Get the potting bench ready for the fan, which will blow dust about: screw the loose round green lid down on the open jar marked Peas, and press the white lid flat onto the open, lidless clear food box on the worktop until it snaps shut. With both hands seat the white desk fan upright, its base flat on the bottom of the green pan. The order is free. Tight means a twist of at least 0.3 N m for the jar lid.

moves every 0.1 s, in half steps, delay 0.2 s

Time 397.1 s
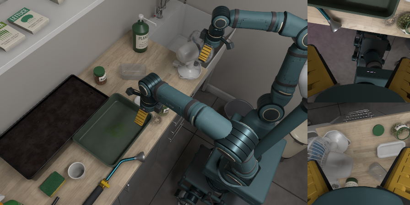C557 R577700447500600500443500418087e659650427 L507718376500600500557500582087e565654316

hold
R501504513500502500500
R504510531500506500500
R508518557500514500500
R512526582500518500500
R515532600500522500500
R514534607500524500500
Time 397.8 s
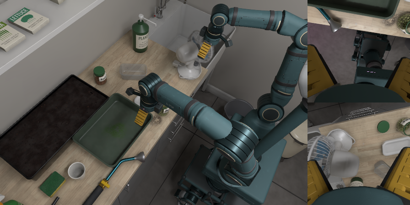C557 R578703458500600500436500423087e658651429 L508718376500600500557500582087e566654316

R514532602500524500500
R514532602500522500500
R515532604503522501500
R515532604503522501500
R513528588502520499500
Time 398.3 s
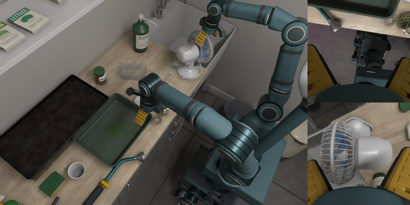C557 R582712485500600499421500438087e651654437 L508718376500600500557500582087e566654316

R510522565500516500500
R505512539
R502504514
hold
R499500498
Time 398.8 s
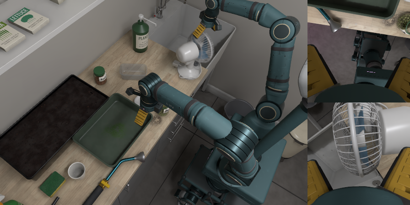C557 R584716500500600499415500447087e645658443 L508718376500600500557500582087e566654316

hold
R500510500
R498526501
R498540501500498500500
R496548502
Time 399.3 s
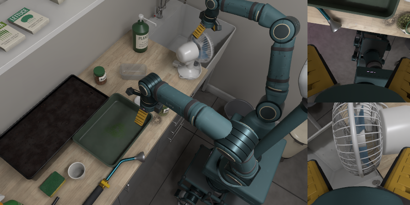C557 R584719500500600500415500447087e645658443 L508718376500600500557500582087e565654316

R498540501500498500500
R500528500500498500460
R500514500500500500460
R501506502500500500460
hold
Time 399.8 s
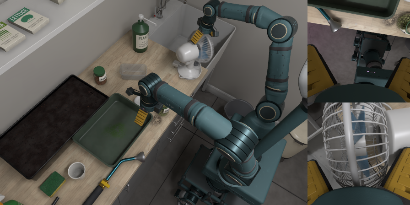C557 R584727500500600500416500446087e644659444 L508718376500600500557500582087e565654316

hold
hold
hold
hold
hold
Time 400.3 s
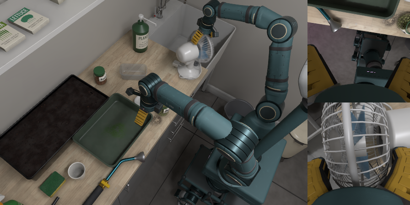C557 R584727500500600500416500446079e644659445 L507718376500600500557500582087e565654316

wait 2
R501500497500512500500
R504500494500524500500
R506502489500540500500
R506502484500552500500
R504504483500558500500
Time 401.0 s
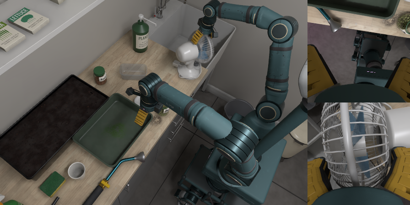C557 R585727499500600500409500458077e645658443 L508718376500600500557500582087e565654316

R501504482500560500500
R499506483498560501500
R498508484498560501500
R497508482499560503500
R495510483501560502500
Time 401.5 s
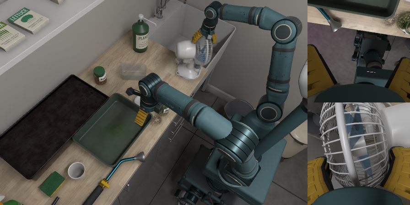C557 R585726495501600500400501506076e646657441 L508718376500600500557500582087e565654316

R493510483500560500500
R491510484498558501500
R491512489498552501500
R492510492498538501500
R497502497500522500500
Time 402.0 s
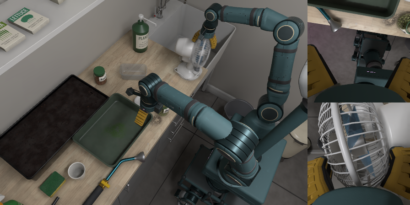C557 R584726491500600500414500550076e646655438 L508718376500600500557500582087e565654316

R498494501500510500510
R499492503
R501492502
hold
hold
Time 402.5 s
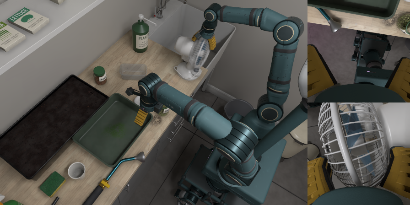C557 R584725490500600500419500558085e646655438 L507718376500600500557500582087e565654316

hold
hold
hold
R500492500 L516502517505492496500
R500482500 L531506539509482490500
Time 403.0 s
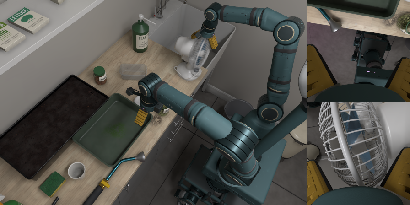C557 R584725490500600500419500559087e647655438 L508718376500600500557500582087e565654316

R500470500 L554512567515468485500
R501462502 L568514585518460482500
R504464509494498502500 L577514592521456478500
R510472518488498507500 L578514595522456476500
R519490531478498514500 L577516592522456476500
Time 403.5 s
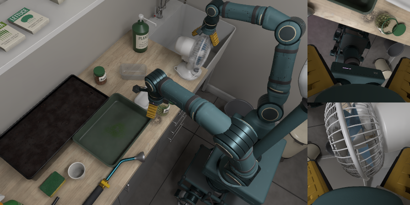C557 R584717491499600499419500558087e648655437 L521721393511598515531482593087e565653320

R526502541467496520500 L576518594522454476500
R529514549461494525500 L573522598521452467500
R529520549461494527500 L568526597518452460500
R525530544463496526500 L561530596518450456500
R523536540461496527500 L564532597520450455500
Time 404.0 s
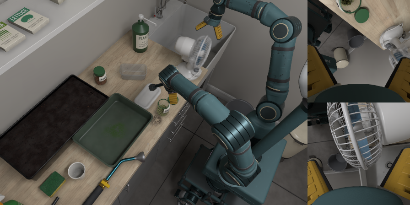C557 R590718501482594471416501555087e646660446 L540726417525589539484464592087e564654327

R522542537461496525500 L565532599519452453500
R517546532462496524500 L563532600517454452500
R510550524463496526500 L560530598513458449500
R508552518462496529500 L563530600514462444500
R505552513463496526500 L561528600513464443500
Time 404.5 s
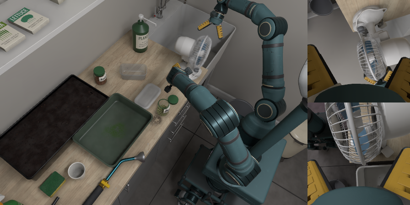C557 R595729510464573441414500552087e643674462 L557734443537568563435470570087e556660340

R502548510466498523500 L558528597512466445500
R500538506475498519500 L548522580509472455500
R502524504484500513500 L534516555508480466500
R502510499 L516506528506490482500
hold
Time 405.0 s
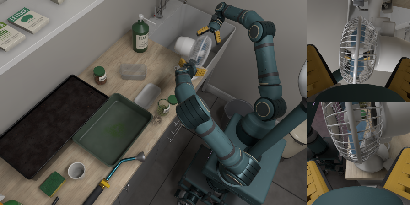C557 R596739513454548425414496550087e643688473 L571741465543545579412499548087e541678353

R500500500
R500500500
R497502499 L502502504
R489508485 L509508516
R483518470 L517516530
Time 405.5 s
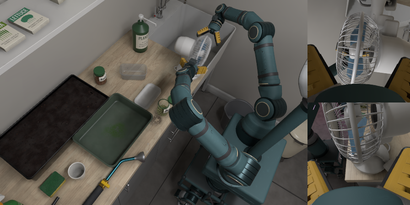C557 R596740512454547425414496551087e643688474 L571741466542543580411501546087e538680353

R478522463 L521520539
R478524462 L521522539
R481518469 L517516532
R490512480500500500460 L510510520500498500460
R492506486500498500460 L506504515500498500460
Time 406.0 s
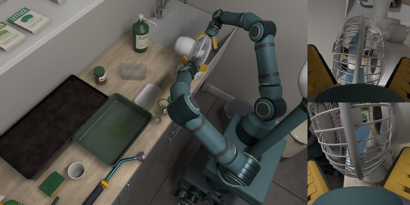C557 R591745504454547425414496551087e642684471 L576746474543543580412501547087e538687362

R490504482500498500460 L507502512500500500460
R491504484 L506500510
hold
hold
hold
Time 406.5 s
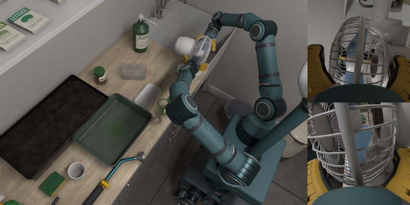C557 R590745503452546425415496552081e642684470 L577746476542542581411501546080e537689363

hold
R495498487 L508494508
R495490487500494500500 L506488508501502502500
R495478487501494502500 L508476508502502504500
R496464484504494505500 L509462505500502506500
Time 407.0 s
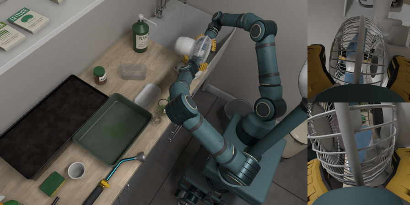C557 R590745503452546425415496552081e643684470 L576746476542542581411501545080e537689363

R496448484 L510444504501502508500
R494436485 L509434505
R493428488 L508426508
R492426486 L508426508
R494424485 L508422508
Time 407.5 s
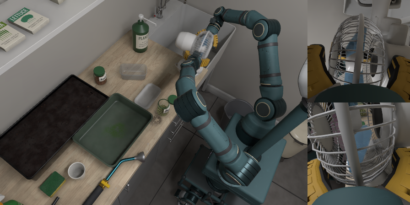C557 R590734503451546426415496553080e644679467 L576734476541542581411500545080e546677361

R494428485 L509426505
R492440486 L507438506
R494454485 L508454508
R495472487 L508472508
hold
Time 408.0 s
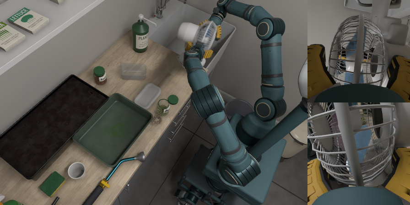C557 R590720503451546426415496553080e646675464 L576720476541542581411499545080e556667358

hold
R483492479 L496490500
R469490472 L484490492
R449488461503490503500 L464488480502500504500
R432488450 L448488469
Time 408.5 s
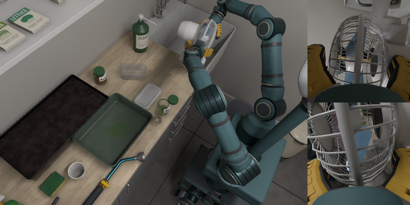C557 R588718502451545426415496553080e645675463 L574719475541542581411499545080e556666357

R415486442505490502500 L432486461500500504500
R406486435506490504500 L423484454500500504500
R400484431504488505500 L417484450500498504500
R400486431 L415486451
R400486431503490503500 L415486453499498503500
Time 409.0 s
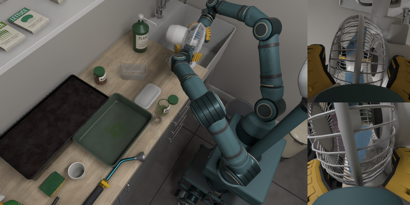C557 R568717491453546424414496550080e638673461 L555718464539541582410499543080e553665347

R404486431506490504500 L417488452
R406486429504490505500 L420488449499498503500
R408488424504490505500 L423490445
R411492420504490505500 L425492440
R413494415504490505500 L426494437500500504500
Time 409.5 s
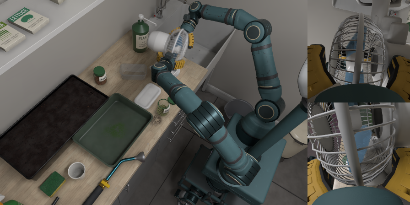C557 R544716477456546423412496548080e626675458 L533717449536541583408500540080e549664337

R416496412 L428496435
R418496411504492505500 L429498434498500505500
R418496413504490505500 L431498433497500503500
R419496410 L431498433499500503500
R419496410 L430500431499500503500
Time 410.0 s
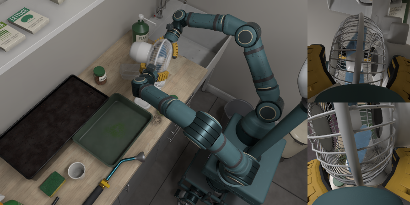C557 R523718459458546422411496546080e615677453 L512718431534542584408499538080e546666329

R422498407504492505500 L432500431499500503500
R428498404502490506500 L440500428499500503500
R433498400 L443500424499500503500
R437498396 L447502420
R444500396504492505500 L452502420
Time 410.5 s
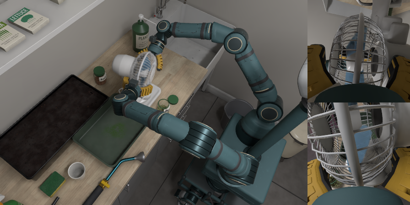C557 R504720438459546421410496544080e602681446 L494720410532542585407499536080e542669322

R445500393 L455504417499500503500
R444500391 L454504415
R446500390 L454504415
R447502394502492504500 L454504420
R454500404 L460502430
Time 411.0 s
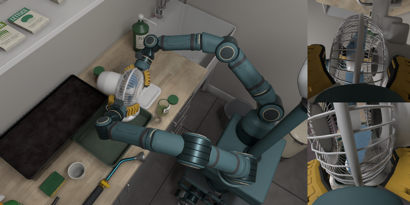C557 R490723415460546421410496543080e591685436 L480723386531541585406499535080e538673315

R461498417 L467500442500502504500
R472494432 L478496457
R482492451 L490494476
R492490471 L498492496
L505492507
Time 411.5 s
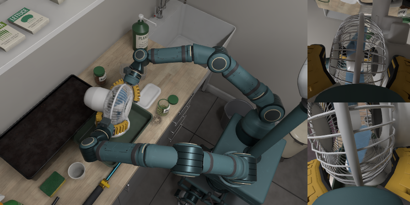C557 R480725399461546420409496542080e583691428 L471725370531541586406499534080e535678311

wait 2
R502488484
hold
L506490510
R502498484 L506500510
R502512484 L506514510
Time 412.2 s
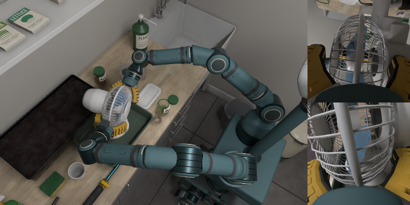C557 R480725398461546420409496542080e582691428 L470726370530541586406500534080e534678311

R502532484 L506532510
R503544486 L506544510
R503546486503494503500 L509546511499502503500
R501538487 L507540512
R503530486 L506532510
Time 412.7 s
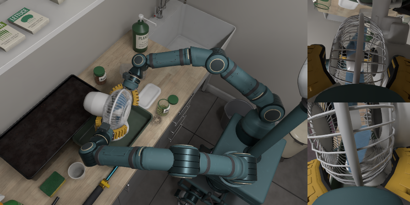C557 R480734398461546420409496542080e581694429 L470735370531541586406499534080e532682311

R502522484 L506524510
R500514485 L506516510
R503512486 L508512510
R501508487 L506508510
R500504485 L505504511
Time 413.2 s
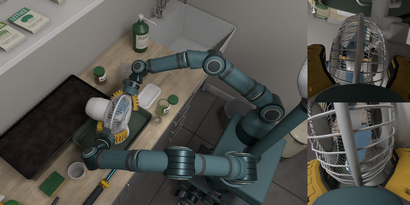C557 R480743398461546420409495541080e580697430 L470744370530541586406499533080e529685311

L505502511
hold
R499500487
hold
hold
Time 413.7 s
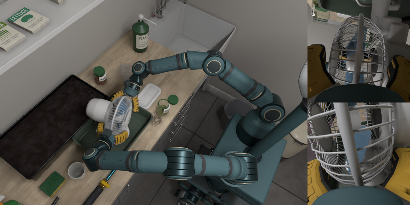C557 R480744398461546420409494541080e580697431 L471745369530542586406498533079e529685311

R501498491 L501498508
R503496497 L502496504
R504494498 L500494500
R505492502501496502504 L498492496498504501505
R505492502 L498492496
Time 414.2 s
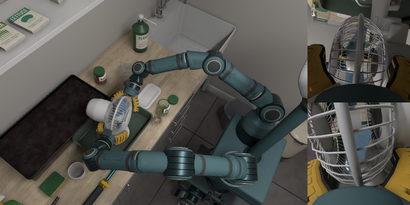C557 R480744398462546420409495541080e580697431 L471745369530542586406498534080e529685311

R506490504501498502510 L498490494501502502510
R510486513 L496486484501500502500
R515478526 L490480472
R513486525 L491486473
hold
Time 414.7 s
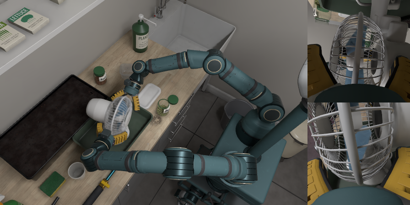C557 R482742400462546420408494540086e582695432 L470743367531542585406498535086e529685310

hold
R500500500
hold
R513484527 L490486472
R530460568 L475464428
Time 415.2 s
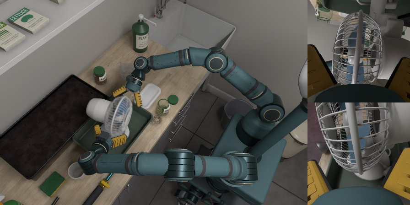C557 R483741402462546420408494539087e582695433 L469742365531543585406498535087e529685310

R534458572 L475462424
R520478537 L488480462
R503496507500498500500
hold
hold
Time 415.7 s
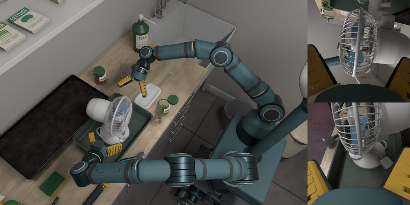C557 R488735414462546420408493539087e587691438 L465736353531543585406498535087e529687306

hold
hold
R498502501 L500500500
hold
hold
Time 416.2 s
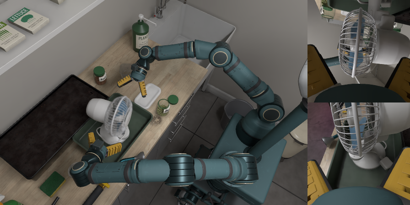C557 R488735413463546420408493539087e587691438 L465736353531542585406498535087e529686306

hold
R503500501 L502498499
R512502504509492505500 L518488497502498499500
R526504506519482514497 L538476493504496498500
R543506510533472521500 L562460487506492498500
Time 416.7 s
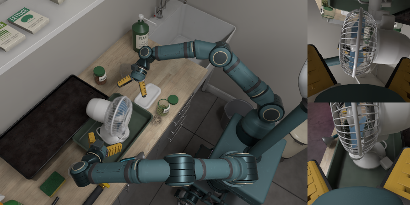C557 R489735414464547420408492537087e588691438 L466735353530542585406498535087e530685306

R554508515541464526495 L581450486507490497500
R559510517547460530500 L593454494507488495500
R563510515547458530500 L598468507507490495500
R566510514545456529500 L598486527507492497500
R571510514544452527496 L597502540506492498500
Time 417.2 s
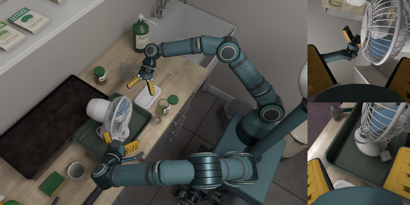C557 R503737417473567431407462499082e595681438 L487725351524536590403499526087e549667300

R583510511542448524500 L599510550506492498500
R592508507539446521500 L596514553506492498500
R596508506538446519500 L580524558504492498500
R596510506538444519496 L567538568504494498500
R590512508537444517500 L549550577502496499500
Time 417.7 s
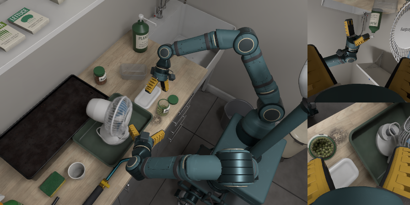C557 R525740420484585449431454445079e610667436 L511728364517531594402499518087e564657300

R583520511537444517500 L537558584502496499500
R559540523535442511500 L531562585502496499500
R539560536533438506500 L532564587502494499500
R523574545530438500500 L530564587502494499500
R518578549529438501497 L530562587502496499500
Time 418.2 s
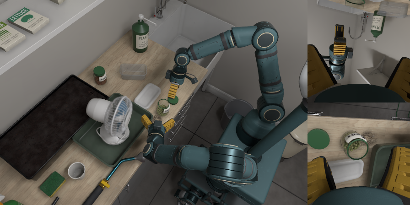C557 R543748425493596472477472407076e620661435 L522742386513529595401500514087e554662305

R516580550529438503500 L532562587502496499500
R515578548529440503500 L532560582502494499500
R513562538525450503500 L523548566
R509544527518464501500 L515534548503496501500
R505524513511480500500 L508516525
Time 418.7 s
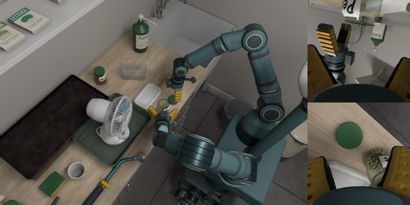C557 R547768437500600495529496404074e613666437 L530758407510527596401501510087e539673317

hold
R500498500 L498500501
hold
hold
hold
